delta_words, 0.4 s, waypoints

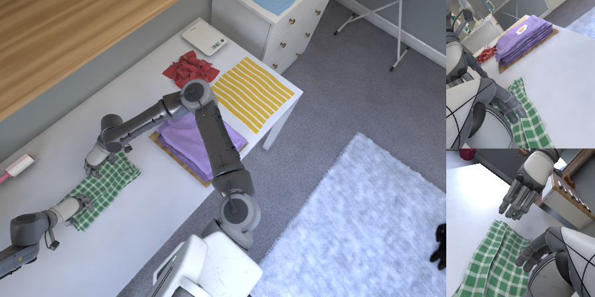R -386 1128 394, -1 100 1, -72 0 -69, 53, tips 13 16 134, 25 85 136, 6 86 135, -11 87 132. L -443 1131 206, -1 100 1, -58 0 -81, 54, tips 13 -16 134, 25 -86 135, 6 -86 135, -12 -86 131. Base. Camera 1250, 8 91 40, 100 -9 0

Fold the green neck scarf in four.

R left 16 down 12 away 19 cw 1 tipright 1 open 1t500499500i500500500m500500500r500500500 L left 13 down 11 away 13 tipnear 1 tipright 1 open 1t500500500m500501500r500500500 B532507500
